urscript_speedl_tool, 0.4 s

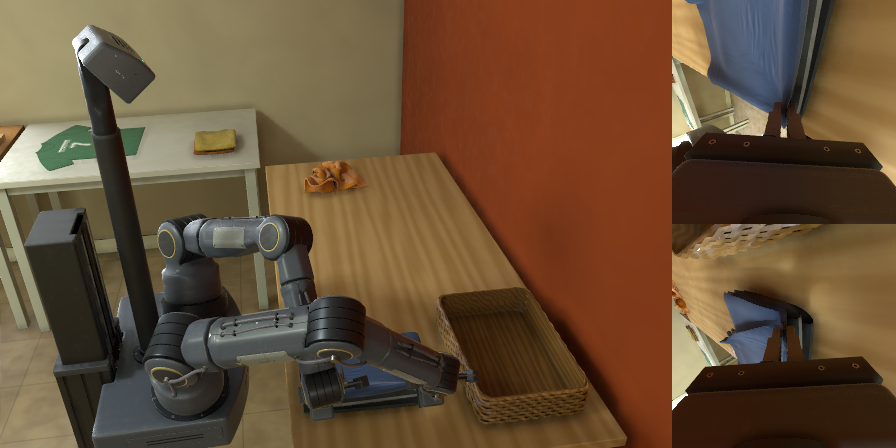R 162 1057 1078, -10 75 65, 11 66 -74, 7. L -69 1057 1044, -9 75 65, 11 66 -74, 7. Base. Camera 1111, -1 50 86, 100 3 0

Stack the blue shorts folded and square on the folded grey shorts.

speedl(in_tool([0.001, -0.016, -0.001, 0.01, 0.00, 0.00]), a=5) # right
rq_move(194) # right
speedl(in_tool([0.000, -0.017, 0.001, 0.01, 0.00, 0.00]), a=5) # left
rq_move(194) # left
set_base([0.000, 0.000, 0.000])
